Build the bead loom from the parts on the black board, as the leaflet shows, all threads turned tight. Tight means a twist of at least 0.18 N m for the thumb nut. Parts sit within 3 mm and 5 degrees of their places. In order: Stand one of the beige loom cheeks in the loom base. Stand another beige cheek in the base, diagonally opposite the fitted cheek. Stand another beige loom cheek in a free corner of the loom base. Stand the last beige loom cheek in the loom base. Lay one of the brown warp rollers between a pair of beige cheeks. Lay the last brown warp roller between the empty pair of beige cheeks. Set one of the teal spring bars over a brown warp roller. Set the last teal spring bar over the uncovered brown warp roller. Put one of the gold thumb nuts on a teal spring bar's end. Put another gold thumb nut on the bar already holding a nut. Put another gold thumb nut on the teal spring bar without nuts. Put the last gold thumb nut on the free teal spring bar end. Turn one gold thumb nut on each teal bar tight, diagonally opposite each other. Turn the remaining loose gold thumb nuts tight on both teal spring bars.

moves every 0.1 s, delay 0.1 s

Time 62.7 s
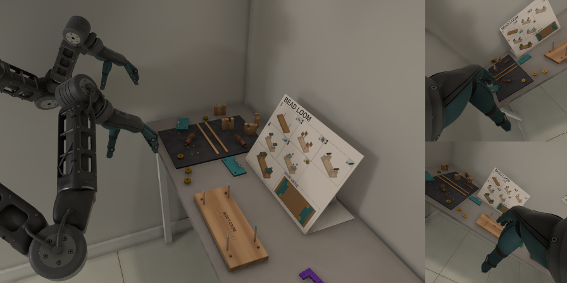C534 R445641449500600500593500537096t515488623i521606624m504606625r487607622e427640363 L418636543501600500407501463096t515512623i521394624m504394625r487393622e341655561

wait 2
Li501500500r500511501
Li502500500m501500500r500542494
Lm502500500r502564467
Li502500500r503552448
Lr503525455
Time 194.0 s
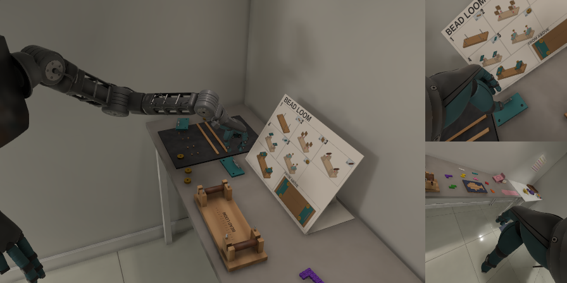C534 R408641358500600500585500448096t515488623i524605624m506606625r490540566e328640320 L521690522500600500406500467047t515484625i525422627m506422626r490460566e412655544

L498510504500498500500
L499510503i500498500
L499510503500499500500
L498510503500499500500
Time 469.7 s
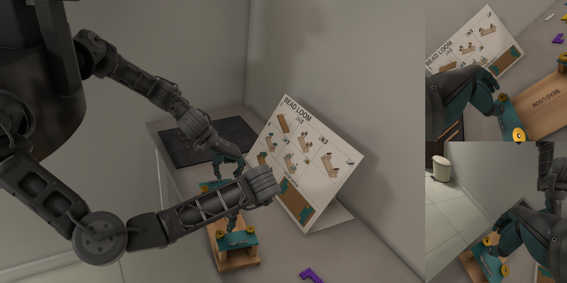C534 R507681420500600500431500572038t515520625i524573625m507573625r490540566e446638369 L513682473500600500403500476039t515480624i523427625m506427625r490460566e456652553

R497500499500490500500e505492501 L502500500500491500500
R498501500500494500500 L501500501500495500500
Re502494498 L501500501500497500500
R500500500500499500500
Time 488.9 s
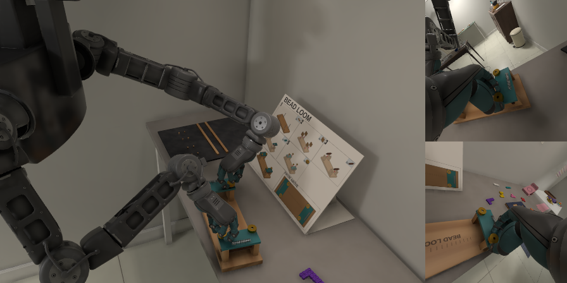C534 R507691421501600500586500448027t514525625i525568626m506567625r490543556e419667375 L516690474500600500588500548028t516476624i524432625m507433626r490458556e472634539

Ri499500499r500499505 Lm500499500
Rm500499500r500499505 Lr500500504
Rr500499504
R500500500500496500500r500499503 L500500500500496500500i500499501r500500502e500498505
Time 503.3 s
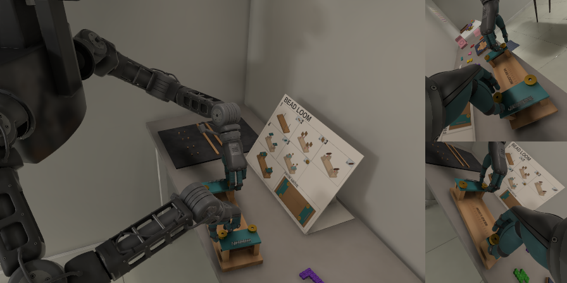C534 R507692421500600499551500586036t515521624i524572625m506572626r490541566e423648352 L516690475500600501451500587036t515478625i524428625m506428626r490460566e447653565

R502499500500447500500 L501499500500447500500
R502499501500446500500 L501500500500446499500
R501499500500446500500 L501500500501446499500
R501500501500446500500 L500500500501446500500
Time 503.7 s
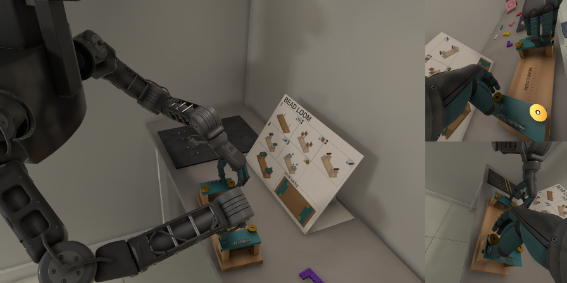C534 R508692421500600500478500598036t515521624i524572625m506572626r490541566e439643363 L516690475500600500405500530036t515478625i524428625m506428626r490460566e442663554

R501500500500453500500 L500500500501453500500
R501499500499464500500 L499500500501463500500
R500500500499477500500 L499501500501476500500
R500500500499488500500 L499501500501487500500
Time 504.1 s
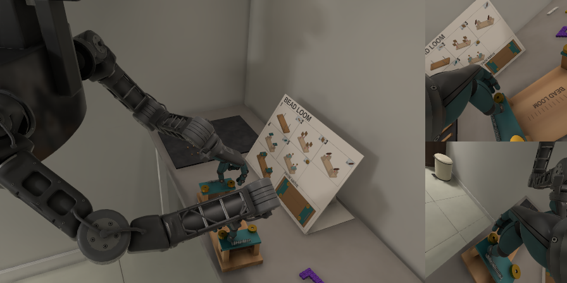C534 R508691421500600501429500570036t515521624i524572625m506572626r490541566e448639372 L516690475500600499403500474036t515478625i524428625m506428626r490460566e442668542

R500501500499495500500 L500501500501495500500
hold
hold
Rt500501500i500499500m500498500 Lt500498500i500501500m500502500
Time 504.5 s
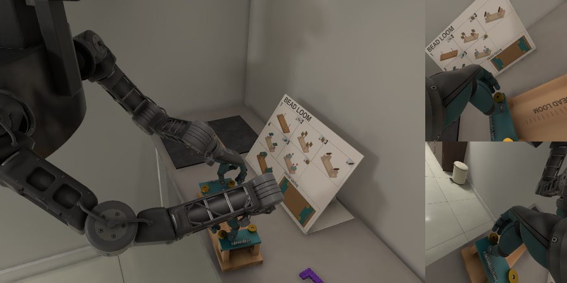C534 R508691421500600500421500562036t515521624i524572625m506572626r490541566e450637375 L516690475500600500407500463036t515478625i524428625m506428626r490460566e442668538

Rt500505500i500495500m500495500 Lt500494500i500505500m500506500
R499500500m500495500 L500500499
Rt500505500i500495500m500495500 Lt500495500i500505500m501506500
Rt500504500i500495500m500495500 Lt500495500i500505500m501506500
Rt500504500i500495500m500495500 Lt500495500i500505500m500506500
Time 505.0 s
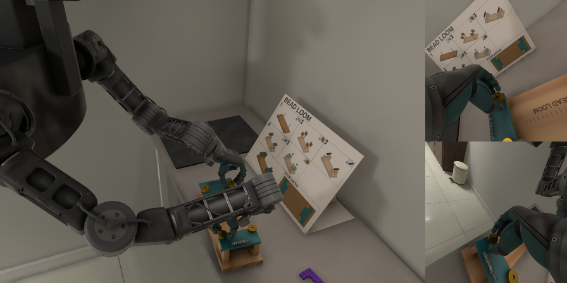C534 R508691421500600500421500562025t515526624i524567625m506566626r490541566e449637375 L516690475500600500407500463024t515473625i524433625m506434626r490460566e442668538

Rt500504500i500495500m500494500 Lt500500499i500505500m500501499
Rt500500499i500499500m500499500 Li500505500
R500500500500502500500t500505499i499497499m500497499 L500500500500501500500t500494498i500501499m500504498
R500500500500510500500t501511497i499494498m500495497r500500497 L500500500500510501500t501488498i499503499m500507498r500500498e501496512
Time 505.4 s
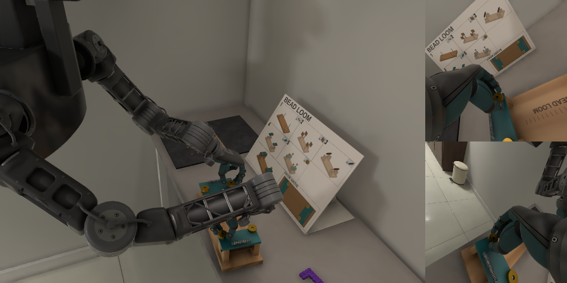C534 R508691421500600500421500562021t515528625i524564626m506563626r490541566e449637375 L516690475500600500407500463022t515473624i524437626m507435626r490460566e442668538

R500500500501522500500t501515496i499492497m500493496 L500500499500522501500t501486497i499503498m499508498r500500497
R500501500501536500500m500494497r500500497 L500500500500536500500i499505499
R499500500500546500500t502515496i498492498m500494498r500500497 L500501500499546500500r500500497
R499500500500551500500e464515464 L500501500499551501500t500487497r500500497
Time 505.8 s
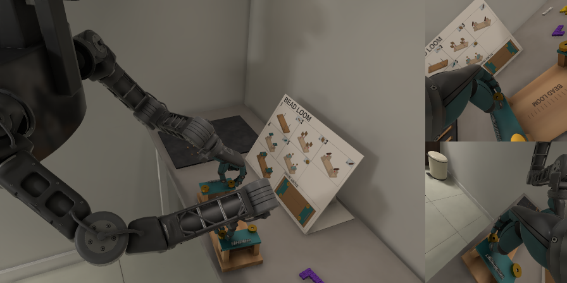C534 R508692421500600500443500582018t514529624i524563625m506561625r490541563e444641369 L516690475500600501400500492019t516471624i524437625m506437626r490460563e442666546

R499500500501552500500r500500497 L500501500499552501500t499485496i499505498
R499500500501552499500t504515496i499493498r500501497 L500501500499553501500t499484495i499506498m501507497r500500497
R498501501501552500500 L500501500499553501500t499483495
R498501501501552500500r500501497 L500501500499551501500r500499497
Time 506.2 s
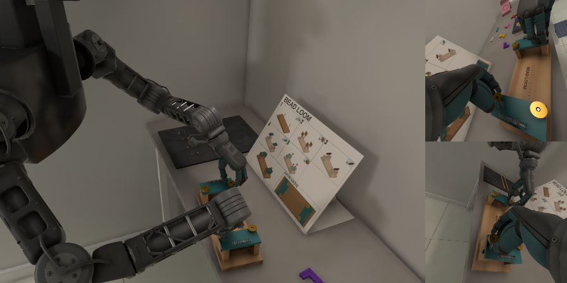C534 R508691421500600499523501597018t514529624i524563625m506561625r490541559e426647353 L516690475500600501427500569018t516471624i524438625m506438625r490460560e446655563

R498501501501551500500e471518495 L500501500499550501500
R498501501500551500500e475525507 L500501499500551501500
R498501502500551500500t505515496r500501499 L500501499500552501500r500499498
R499501502500552500500 L500501499499553501500
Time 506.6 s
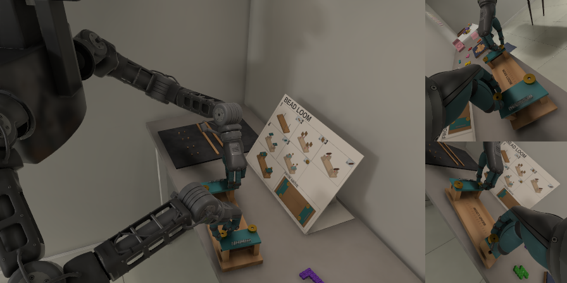C534 R507691420500600500577500564018t513529624i524563625m506562625r490542557e418653352 L516690475500600501482499598018t516471625i524438625m507438625r490459557e452650563

R499501502500553500500 L500501499499553501500
R499500502500553500500 L500500499500553501500t498484495m499507498r500499499
R499500501500552500500 L500500498501552501500
R499500502500544500500 L500500498501544501500
